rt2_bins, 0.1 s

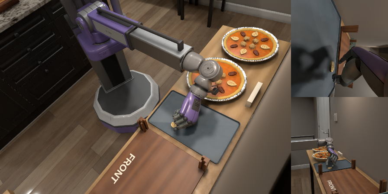R 789 27 874, -38 -61 -69, 85 -52 0, 19, tips 15 21 122, 15 74 123, 7 36 87, -8 31 78, -18 32 70. Base. Camera 1094 -153 1543, -57 17 -80, 49 85 -17

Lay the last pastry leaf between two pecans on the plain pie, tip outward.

0 128 128 124 128 128 127 203 128 128 128 128 128 128 128 128 128 128 128 128 128 128 128 128 128 128
